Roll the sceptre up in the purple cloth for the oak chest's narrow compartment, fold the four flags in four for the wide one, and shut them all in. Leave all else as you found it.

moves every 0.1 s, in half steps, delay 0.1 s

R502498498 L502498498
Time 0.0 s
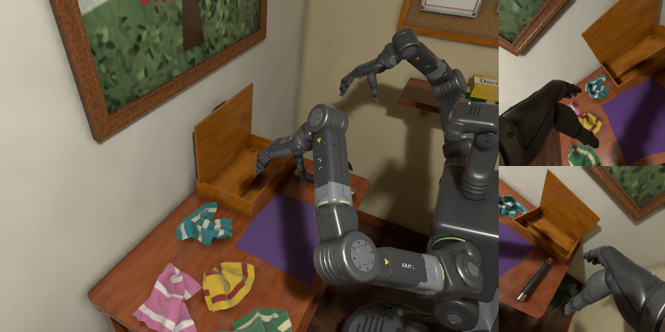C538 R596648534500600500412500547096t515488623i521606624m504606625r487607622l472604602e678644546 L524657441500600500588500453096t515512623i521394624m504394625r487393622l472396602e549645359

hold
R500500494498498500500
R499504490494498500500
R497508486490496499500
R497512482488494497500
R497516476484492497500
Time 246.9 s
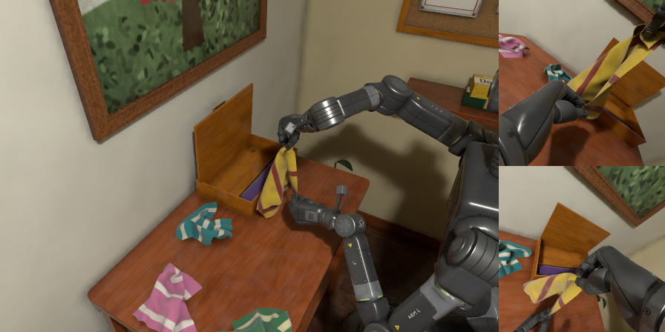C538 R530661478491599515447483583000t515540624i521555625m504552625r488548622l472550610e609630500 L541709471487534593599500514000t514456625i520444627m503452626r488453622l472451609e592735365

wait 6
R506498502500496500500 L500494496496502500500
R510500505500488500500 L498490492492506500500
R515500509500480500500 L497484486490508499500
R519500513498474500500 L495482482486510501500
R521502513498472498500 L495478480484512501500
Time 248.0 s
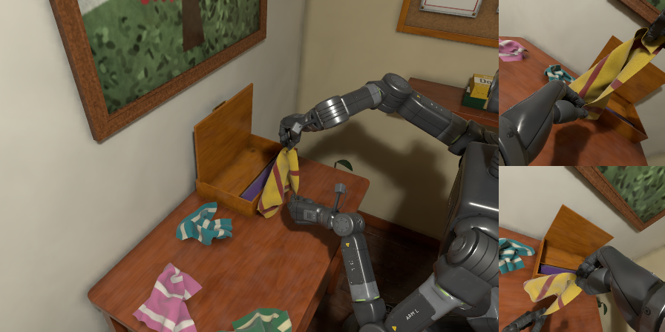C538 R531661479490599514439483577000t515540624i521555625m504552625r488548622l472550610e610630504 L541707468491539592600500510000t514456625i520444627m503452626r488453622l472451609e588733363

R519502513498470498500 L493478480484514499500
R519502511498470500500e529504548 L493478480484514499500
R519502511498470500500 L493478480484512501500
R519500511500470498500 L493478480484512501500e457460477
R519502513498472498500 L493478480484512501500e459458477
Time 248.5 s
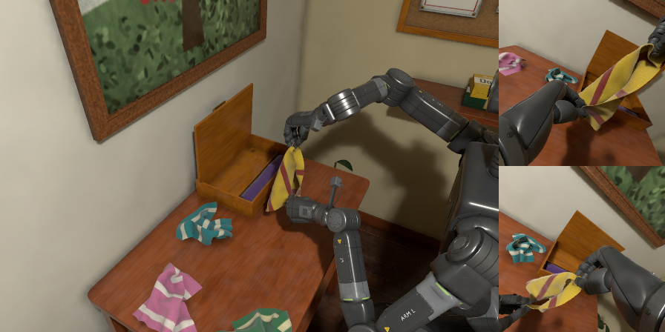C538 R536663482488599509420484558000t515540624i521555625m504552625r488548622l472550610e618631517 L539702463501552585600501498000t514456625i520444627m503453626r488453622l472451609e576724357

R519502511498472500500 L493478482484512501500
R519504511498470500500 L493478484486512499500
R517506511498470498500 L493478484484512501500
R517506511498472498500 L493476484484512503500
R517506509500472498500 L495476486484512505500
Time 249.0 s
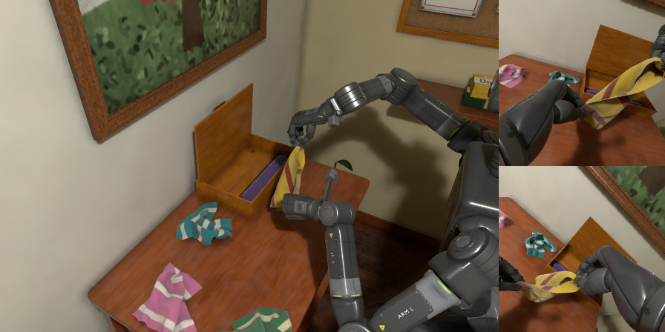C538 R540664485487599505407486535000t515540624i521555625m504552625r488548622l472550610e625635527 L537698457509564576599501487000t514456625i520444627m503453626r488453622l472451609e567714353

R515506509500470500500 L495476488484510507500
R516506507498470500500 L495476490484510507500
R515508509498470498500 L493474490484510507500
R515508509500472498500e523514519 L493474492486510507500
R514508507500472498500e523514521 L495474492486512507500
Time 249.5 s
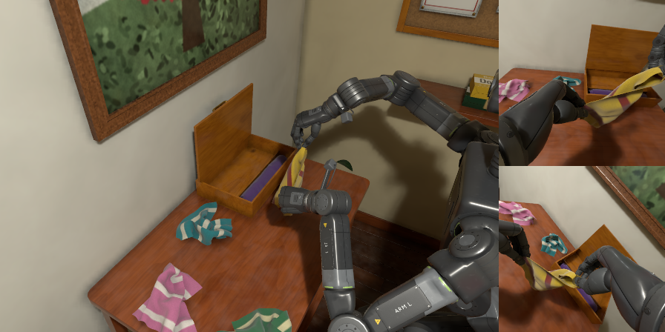C538 R544667487488599501401488509000t515540624i521555625m504552625r488548622l472550610e631641535 L535692454512575565597504477000t514456625i520444627m503453626r488453622l472451609e560705353

R514508507500470498500e521516519 L495474490483512509500
R514510507500470500500 L495476492483510509500
R514508507498472500500 L494476494484510507500
R514508507498472498500 L496476494484510507500
R512508505500472498500 L496476494485510509500
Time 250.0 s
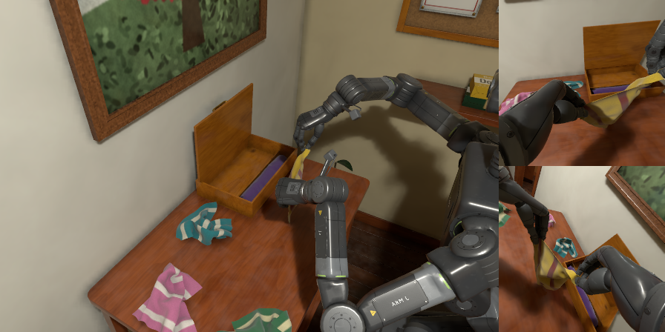C538 R547670488489599498402489483000t515540624i521555625m504552625r488548622l472550610e636645539 L533687451513585552594506467000t514456625i520444627m503453626r488453622l472451609e555697355

R512508505500470498500 L496478494485508509500
R512510505500470498500 L496478494485506509500
R512508505500470500500 L498478496487504509500
R512510505500472500500 L500482500487504509500
R510508505500472500500 L500482500487504511500
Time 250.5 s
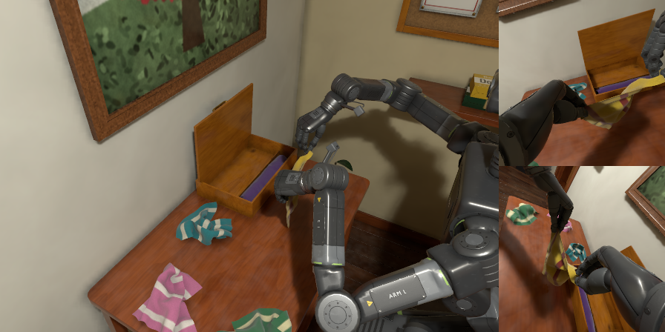C538 R549672489491599495410490457000t516540624i521555625m504552625r488548622l472550610e638651541 L531682450508591540591509460000t514456625i520444627m503453626r488453622l472451609e551690358

R510508505500470498500 L498482500487504511500
R510508503502470498500 L498482498487504511500
R508508502502472500500 L500482498487504509500
R508508500500472500500e496508498 L500482498489504509500
R508506500500476498500 L500486500492504507500
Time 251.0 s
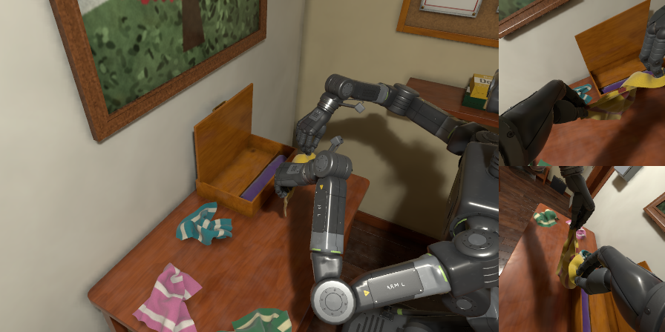C538 R551675490493600494425490435000t516540624i521555625m504552625r488548622l472550610e637655541 L531678450501596529589513456000t515456625i520444627m503453626r488453622l472451609e548684362

R506502500500484498500 L502488500494502506500
R504500500500490500500 L502494500496502504500
R502498500
L502496498
hold
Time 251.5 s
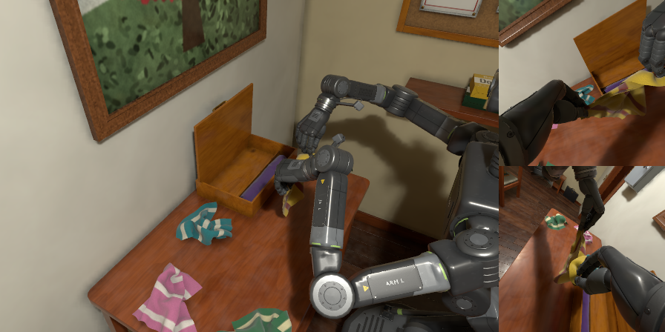C538 R552676491494600493432490427000t516540624i521555625m504552625r488548622l472550610e636656541 L530677450498597525587514453000t515456625i520444627m503453626r488453622l472451609e547681363

hold
hold
hold
hold
hold
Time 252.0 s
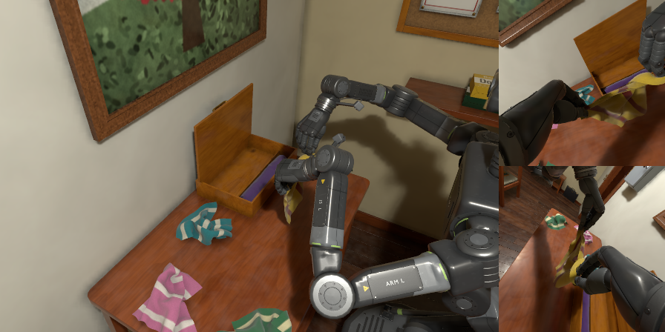C538 R552676491494600493432490427000t516540624i521555625m504552625r488548622l472550610e636656541 L530676450498597525587514453000t515456625i520444627m503453626r488453622l472451609e547681363

hold
hold
hold
hold
hold
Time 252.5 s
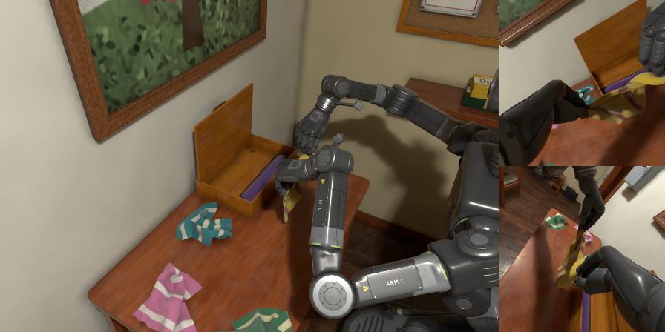C538 R552676490494600493432491427000t516540624i521555625m504552625r488548622l472550610e636656541 L530676450498597525587514453000t515456625i520444627m503453626r488453622l472451609e547681363

hold
hold
hold
hold
hold
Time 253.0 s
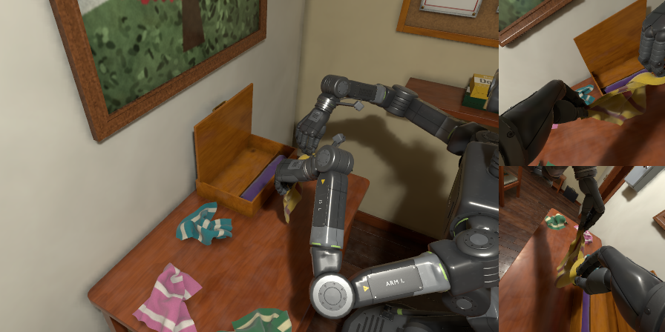C538 R552676491494600493432490427000t516540624i521555625m504552625r488548622l472550610e636656541 L530676450498597525587514453000t515456625i520444627m503453626r488453622l472451609e547681363

hold
hold
R502500500502508500500 L502494502
R502502500500516500500 L502490504500500502500
R500502500500524500500 L502484508498502504500
R500502502500530500500 L501480510498504504500
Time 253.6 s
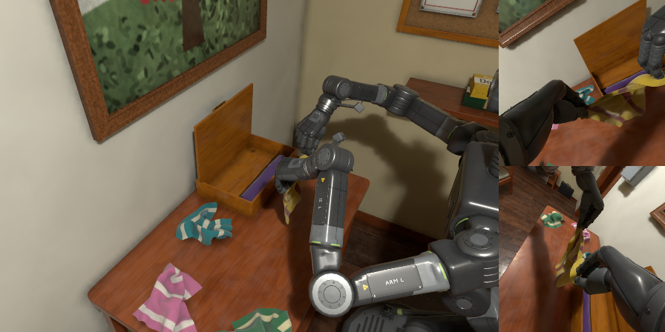C538 R552677491494600493427491432000t516540624i521555625m504552625r488548622l472550610e637656541 L530675450497597525587515453000t515456625i520444627m503453626r488453622l472451609e547680364

R500504502500534500500 L501478512498504504500
R500506500500534500500 L501476512500504504500
R498504500500534500500 L501478512500504504500
R498504500502534500500 L501478510498504504500
R498504500502534500500 L503478510498504504500
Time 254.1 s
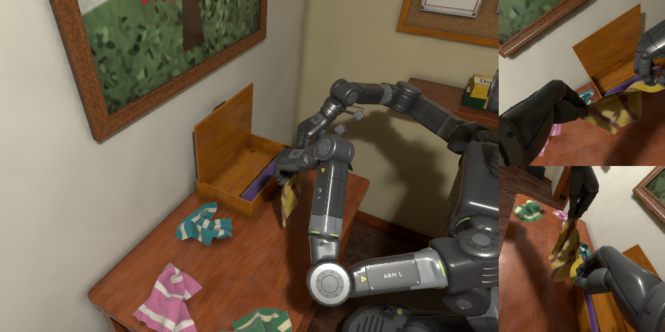C538 R551678491492600496410491458000t516540624i521555625m504552625r488548622l472550610e640654543 L530670454495597523585517450000t515456625i520444627m503453626r488453622l472451609e546677368

R500504500500534500500e500482498 L503478512498504504500
R498504502500534502500 L501478512498502504500
R498504502502534502500 L501478512498502504500
R500506500500534500500 L501478510500504504500
R498504500500536500500 L501478510500504504500
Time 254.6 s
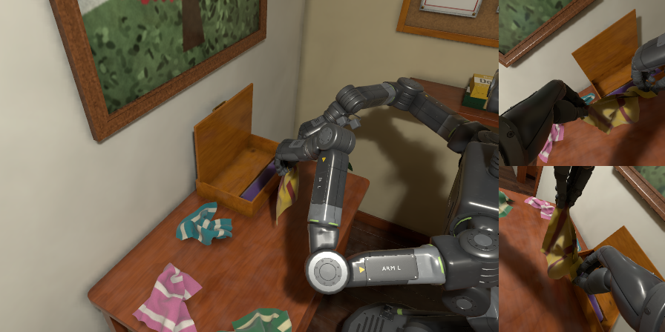C538 R550680492491600499401491487000t516541624i521555625m504552625r488548622l472550610e640650542 L530665457492597521583518447000t515456625i520444627m503453626r488453622l472451609e545673373

R498504500500536500500 L501476510500504504500
R498504500502534500500 L501476512498504504500
R500506500502534498500 L501478510498504504500
R500506500500534498500 L501478510498504504500
R500504500500528500500 L502482508500502504500
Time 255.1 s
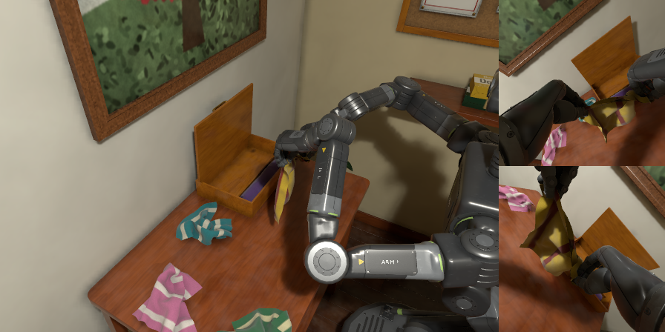C538 R549682492491600502402491519000t516541624i521555625m504552625r488548622l472550610e636648540 L530660460490597520580520443000t515455625i520443627m503453626r488453622l472451609e545669376

R500502502502518500500 L502486506
R502502500502510500500e496490496 L502490502500500502500
R502500500
hold
L500496496
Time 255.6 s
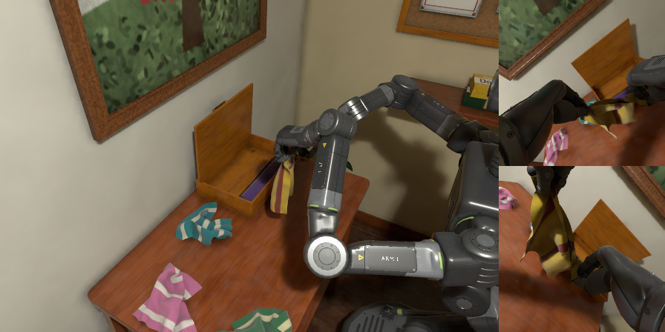C538 R548682492491600503405490531000t516541624i521555625m504553626r488548622l472550610e634646538 L530658462488597519579521443000t515455625i520443627m503453626r488453622l472451609e545667379

hold
Rt501517493i500492497m500495498r499502500l500502500
Rt500502497i500502499m500505499r499508500l499508501
Rt499486500i500514500m500512499r499520501l499520501
Rt499480501i500518501m500516500r499522501l500520500
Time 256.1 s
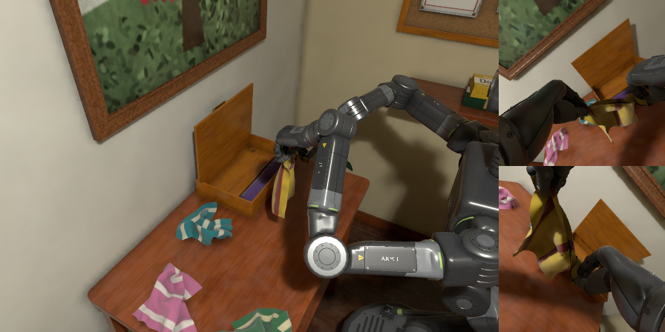C538 R548682492491600503405491531001t516540623i521556624m504556626r487552622l472555610e633646537 L530658461488597519579521443000t515455625i520443627m503453626r488453622l472451609e545667378

R502498498498500500500t499480502i500516501m500515500r501514500l501513499
R502498498m500510500r501509499l502507499
Rt500496500i500502500l501505499
hold
hold
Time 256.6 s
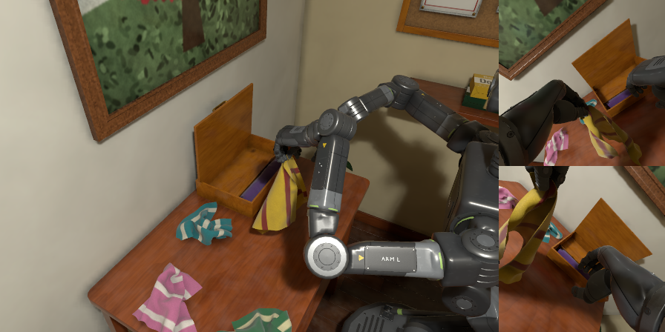C538 R548682492492600502405491531038t515520625i521573625m504573625r488573622l473574609e634646538 L529658461488597519579521443000t515455625i520443627m503453626r488453622l472451609e545667378

hold
hold
hold
hold
hold
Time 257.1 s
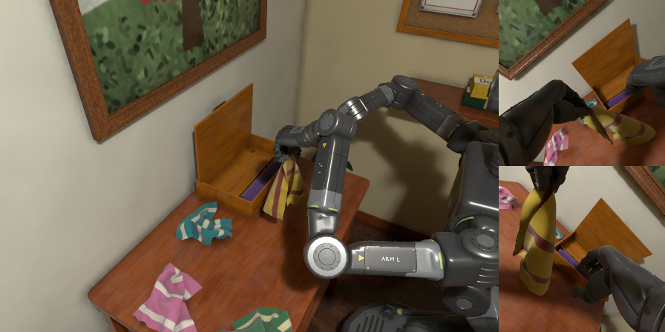C538 R548682492492600503405491531038t515520624i521573625m504573625r488574622l473575609e634646538 L529658461488597519579521443000t515455625i520443627m503453626r488453622l472451609e545667378

hold
hold
R508500502496502502500
R514504505488506505500
R519508509480510507500
